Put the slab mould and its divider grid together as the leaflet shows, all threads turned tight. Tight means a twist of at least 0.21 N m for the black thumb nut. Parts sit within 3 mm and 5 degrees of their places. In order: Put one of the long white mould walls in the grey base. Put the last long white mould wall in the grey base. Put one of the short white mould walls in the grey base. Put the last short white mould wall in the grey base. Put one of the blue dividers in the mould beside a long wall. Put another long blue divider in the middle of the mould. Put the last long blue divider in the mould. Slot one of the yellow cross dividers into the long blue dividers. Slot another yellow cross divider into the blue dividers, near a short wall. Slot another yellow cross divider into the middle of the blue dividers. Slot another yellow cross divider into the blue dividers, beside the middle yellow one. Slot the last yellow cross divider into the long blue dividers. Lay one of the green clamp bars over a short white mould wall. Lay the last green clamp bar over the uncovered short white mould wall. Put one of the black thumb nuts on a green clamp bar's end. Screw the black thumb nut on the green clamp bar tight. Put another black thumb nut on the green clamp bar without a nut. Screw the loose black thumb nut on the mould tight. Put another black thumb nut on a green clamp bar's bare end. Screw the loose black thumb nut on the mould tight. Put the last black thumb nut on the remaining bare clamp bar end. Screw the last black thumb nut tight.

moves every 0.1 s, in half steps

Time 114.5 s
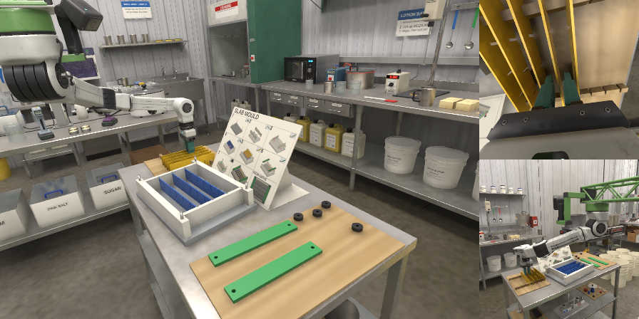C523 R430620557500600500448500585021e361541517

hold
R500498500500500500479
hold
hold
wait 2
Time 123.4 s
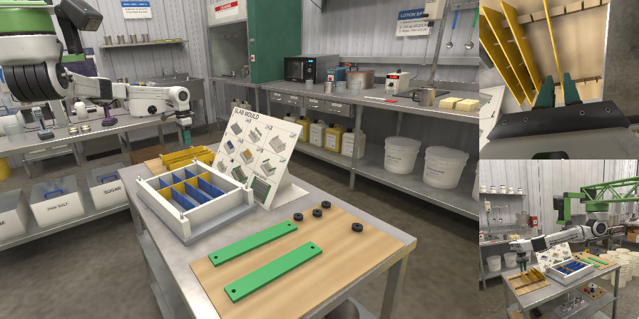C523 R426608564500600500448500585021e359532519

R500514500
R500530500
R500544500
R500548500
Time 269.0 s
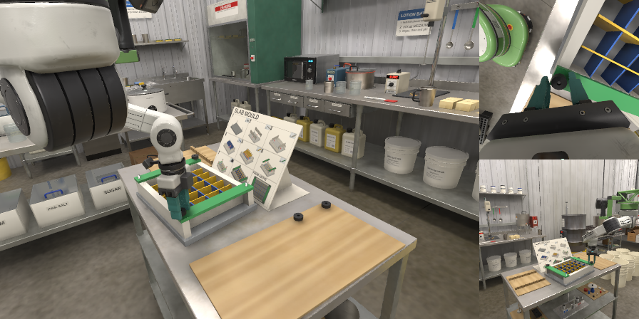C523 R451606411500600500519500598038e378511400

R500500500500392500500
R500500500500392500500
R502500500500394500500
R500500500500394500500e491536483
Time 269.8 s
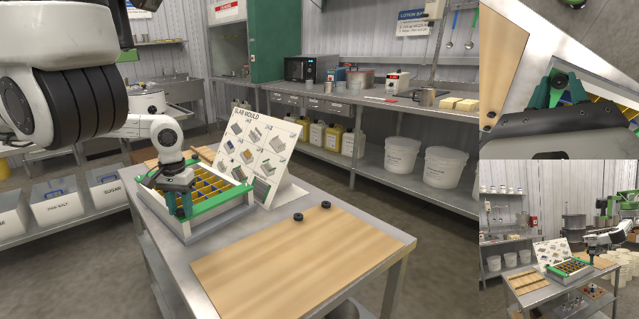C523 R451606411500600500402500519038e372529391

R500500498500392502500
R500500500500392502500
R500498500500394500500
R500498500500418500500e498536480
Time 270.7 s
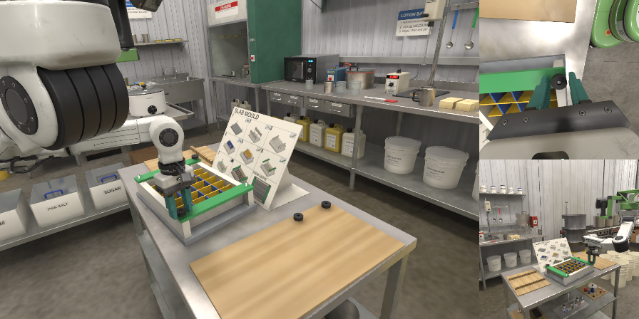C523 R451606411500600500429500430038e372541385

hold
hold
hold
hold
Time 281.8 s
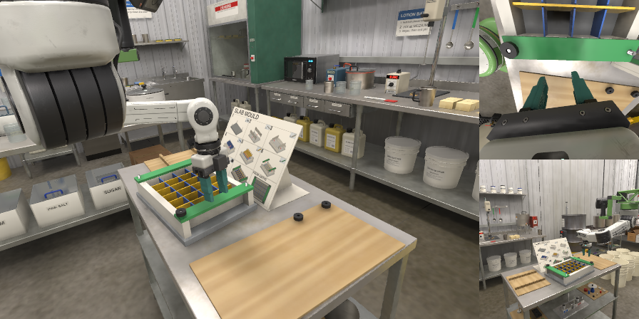C523 R476597417506600495562500578048e391531409

R518506502498488498500
R539512509498474498500
R561518515498458496500
R578524520498446494500
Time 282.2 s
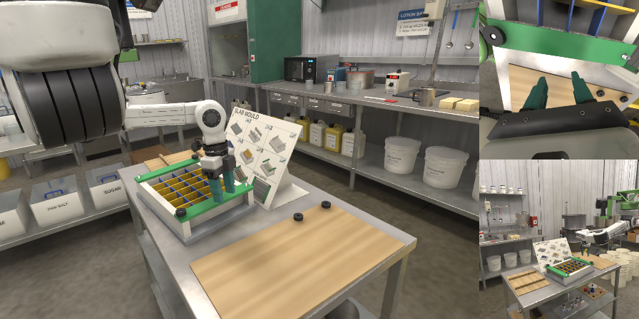C523 R484600419508600495548501588048e397535412

R592526520497436492500
R596526522499432492500
R596526524501432492500e574540518
R596526526501432490500e575536514
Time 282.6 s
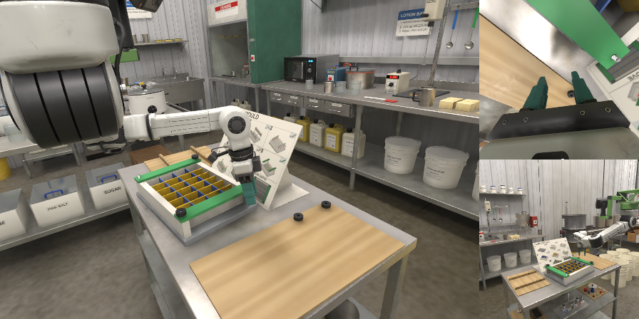C523 R503606423515599499502501600048e412545416

R597524528501432490500
R597522528503432492500
R596520526505432492500
R594518526505432492500
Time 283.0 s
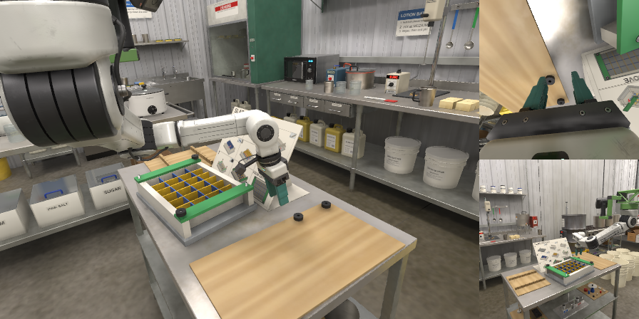C523 R521610429518598507459501591048e430552418

R593518528507432491500e595516502
R595516528507432493500
R595512528508432495500
R591512527510434495500
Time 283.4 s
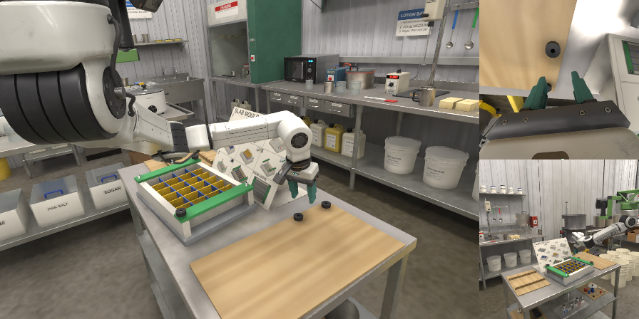C523 R544614435515597522417500555048e452555417

R582508525510438495500
R572504522508444497500e599486484
R554500518506460498500e577482488
R535498511506476498500
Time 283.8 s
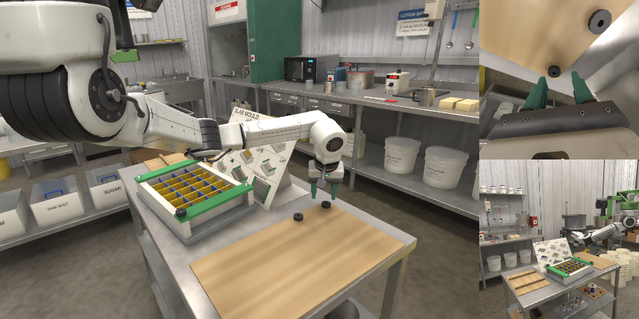C523 R559616440506595530402500519048e472553414

R517498507504488500500
R506498501502496500500
hold
hold
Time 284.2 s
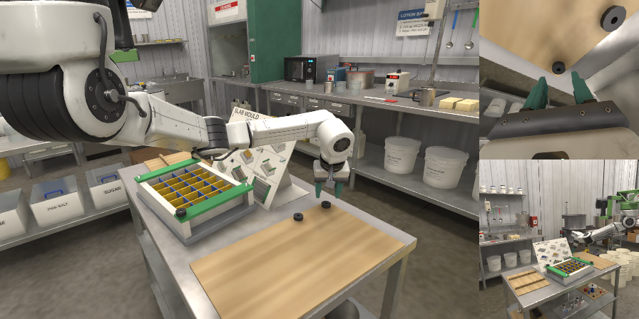C523 R561616440505595532401500514048e475553413

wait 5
R498500500
hold
hold
R500500500
hold
hold
R500512500
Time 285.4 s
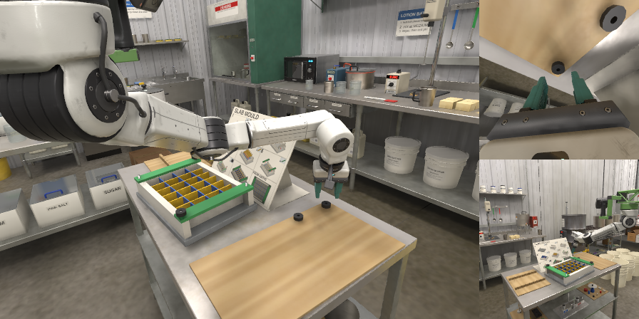C523 R561616441505594532401500514048e475553413

R500526500
R500538500500498500500
R500540502
R500532500
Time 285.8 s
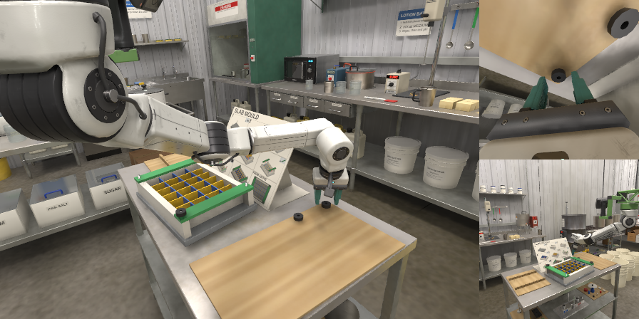C523 R561623441504595532401500513048e476556411

R500522500
R500510500
hold
hold
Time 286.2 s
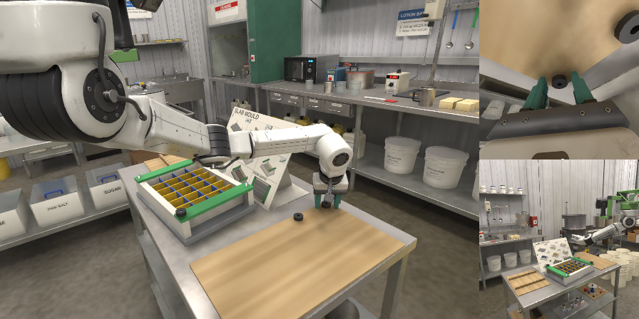C523 R561626441505595532401500513048e477557410

R498498500500500500460
R500500500500500502460
R500500500500500500460
hold
R498498500500500500460
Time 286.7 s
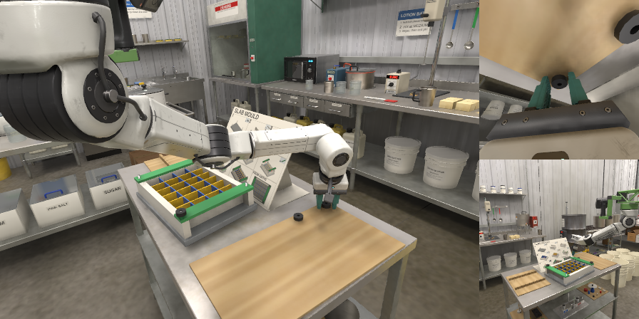C523 R561626441504595532401500513036e477557410

hold
hold
hold
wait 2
R500482500
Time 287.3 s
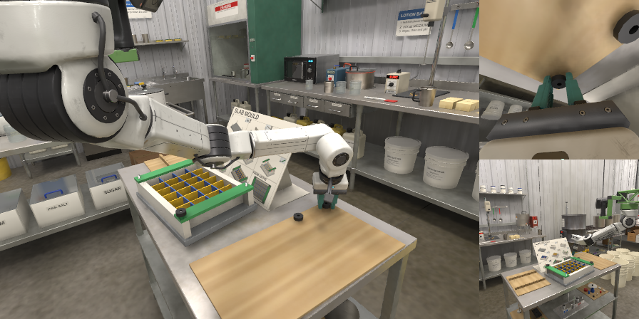C523 R560626441504595532401500513028e477557410

R498460500
R488436497500494500500e484476521
R473424492500488500500e474472526
R451424488500482500500
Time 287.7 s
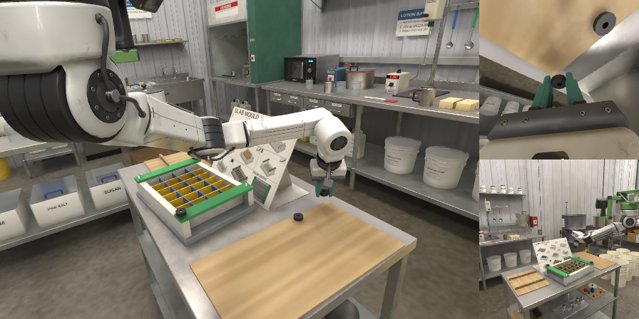C523 R557612440503594533400500508028e473553414

R430432484500474500500
R414444485500466502500
R407454490498462502500
R401464496498460502500e435500511
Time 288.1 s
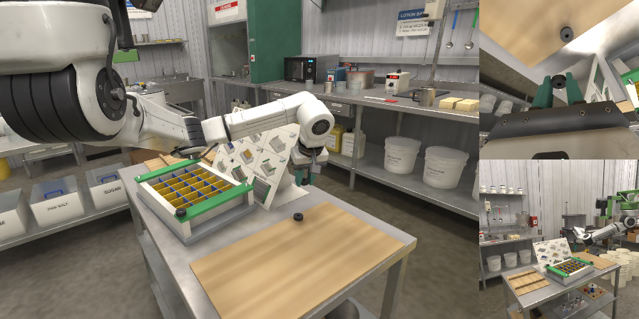C523 R539601437495594533401501483028e461553418

R400470502500460500500e429478520
R398476508500458500500e426454528
R397480517498458502500e426444528
R398486525498458502500e428438524
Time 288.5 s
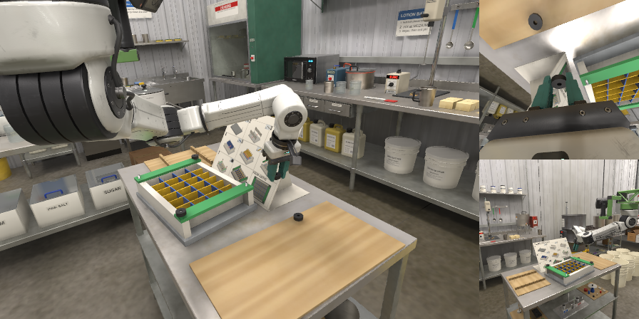C523 R518596440486594530410501455028e445545422

R402490530498458500500e429438518
R411494536498460500500e437448511
R423498537500466500500e450458506
R444500529500476502500e464476501
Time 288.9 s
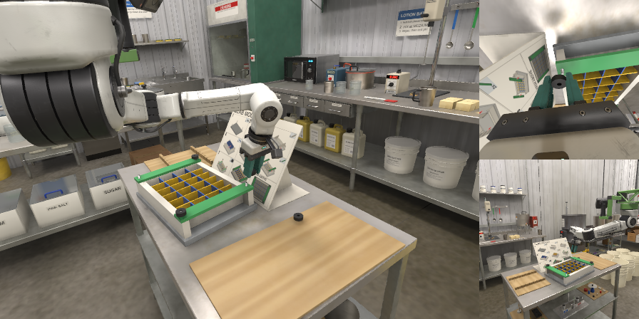C523 R500595447478594525425501433028e431534425

R465498519500486500500e476492498
R485500507500494500500e490500499
hold
hold
hold
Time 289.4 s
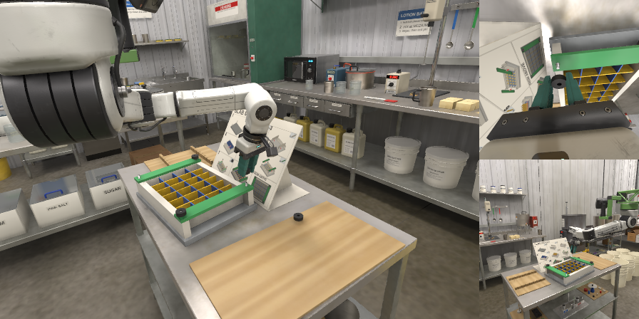C523 R497595449477594524428500430028e428533425

hold
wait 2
R500516500
R500534498
R500536498
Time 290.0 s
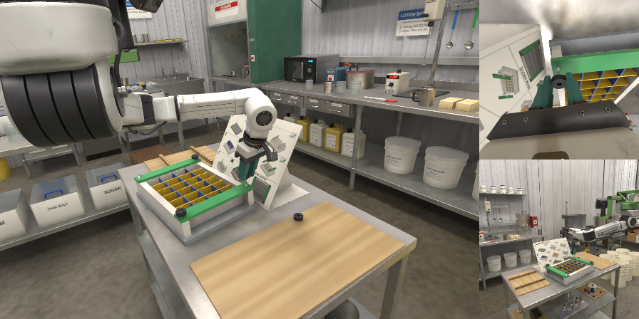C523 R497600448477594524428500430028e429536424

R500524500
R500516500
R500514498
R500512498
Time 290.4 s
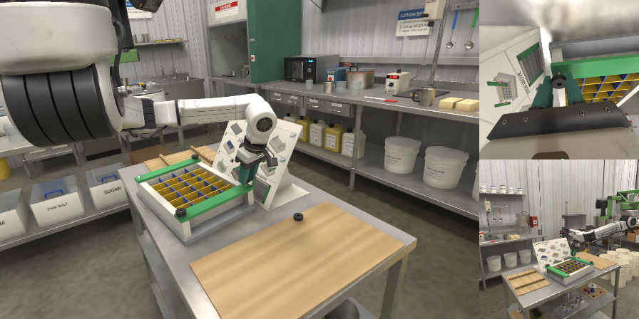C523 R497603449477594524428501430028e429538424

R500514498
hold
hold
R502498498
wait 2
R502498498500500500514
hold
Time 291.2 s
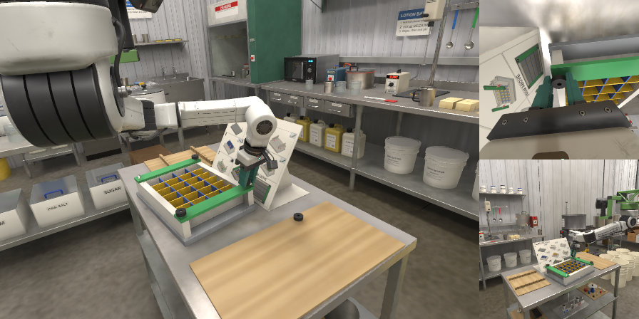C523 R497605449477594524428500430027e429539423

hold
hold
hold
hold
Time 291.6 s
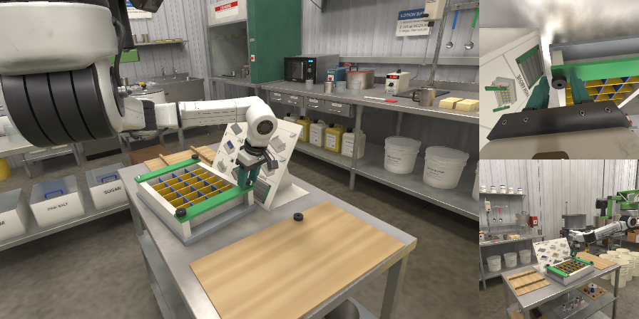C523 R497605448477594524428500430041e429539423

R500498500496494496500
R500500500489486489500e490506495
R498500500480476478500
R500502500471470464500
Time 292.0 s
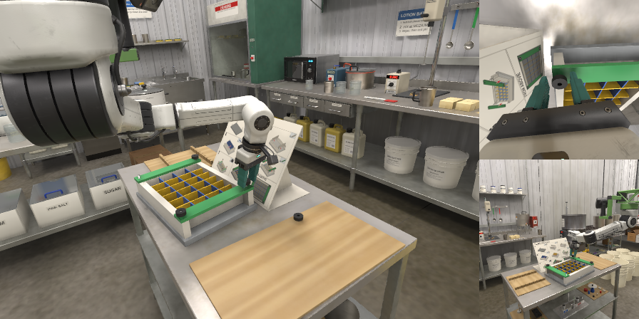C523 R497605448483597515435500424041e426541422

R498502500473460464500
R500500500486450475500e472532480
R500500500495450488500
R500500502500462496500
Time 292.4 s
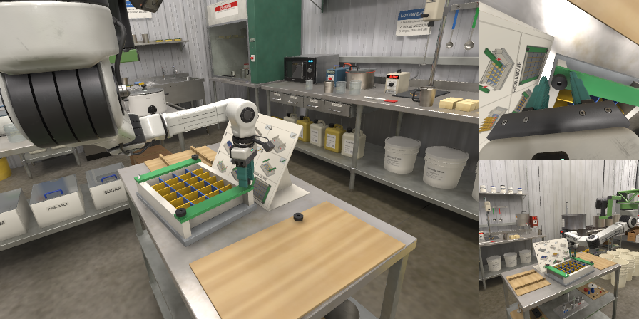C523 R497605448500600500464500407041e420548418

R498500500500478500460
R500500500500492500460
R500500500500498500460
R500500500500500500463
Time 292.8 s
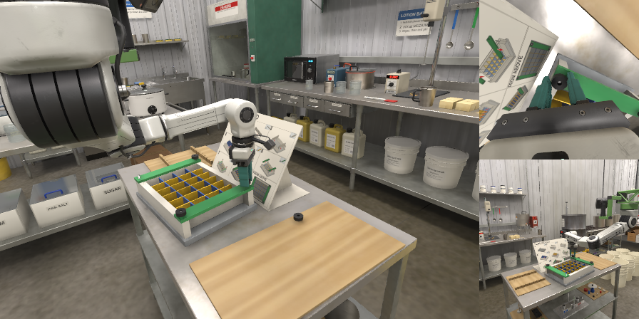C523 R497605449500600500473500404029e420549417

hold
hold
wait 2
R500500500500546500500
R500500500500590500500e497476510
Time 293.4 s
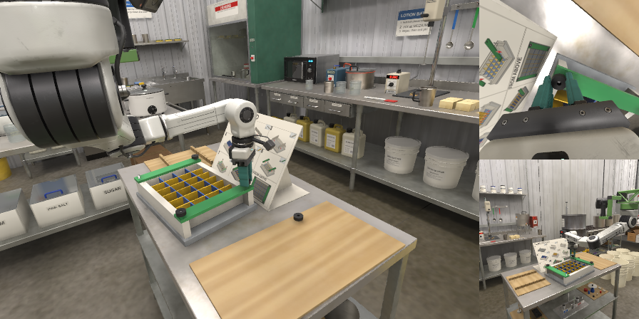C523 R497605448500600500462500408028e420549417

R500500500500608500500
R500500500502610500500e497472510
R500500500502610500500
R500502500500610500500
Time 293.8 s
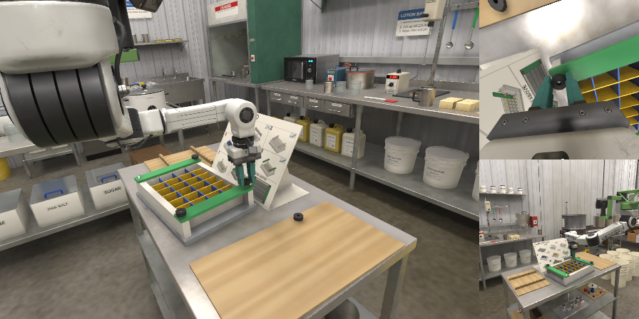C523 R497606449500600500407500463028e419543420

R500502500500610500500e499476508
R500502500500610500500
R500502500500610500500
R500502500500610500500e501478508
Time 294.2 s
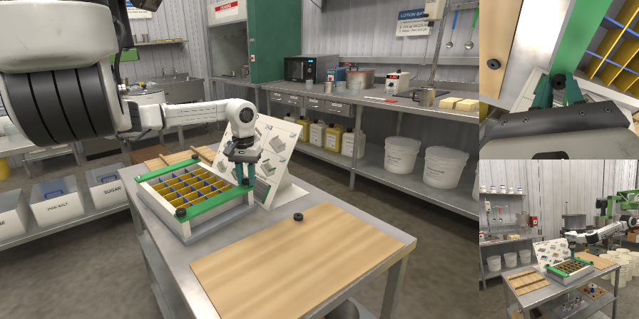C523 R497606449500600500409500541028e419539421

R500502500500610500500
R500502500500610500500
R500502500500610500500e498482504
R500502500500610500500
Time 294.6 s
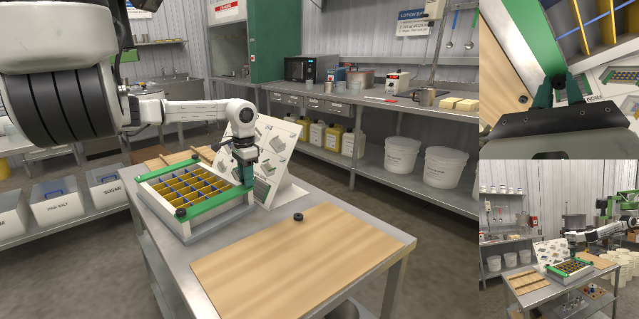C523 R497606448500600500466500594028e420534422

R500502500500610500500
R500502500500610500500e500484504
R500502500500610500500
R500502500500610500500
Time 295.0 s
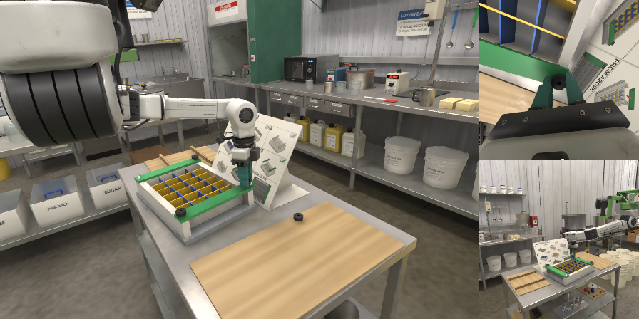C523 R497606448500600500545500590028e420531423

R500502500500610500500e502486504
R500502500500610500500
R500502502500610500500
R500502502500610500500e504488504
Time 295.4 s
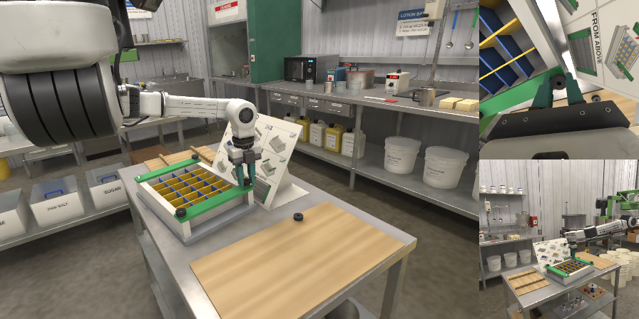C523 R497606448500600500595500530028e420529424

R500502502500610500500
R500502502500610500500
R500502502500610500500e500488502
R500502502500602500500
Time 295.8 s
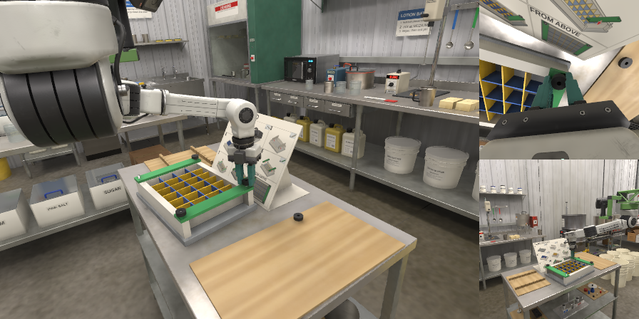C523 R497606448500600500588500452027e421526425

R500502502500566500500
hold
hold
hold
R500502502502500500510
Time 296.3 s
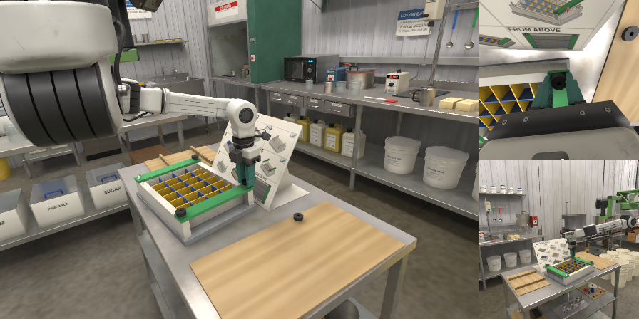C523 R497606448500600500570500429027e421525425

hold
hold
R500502502500498500500
hold
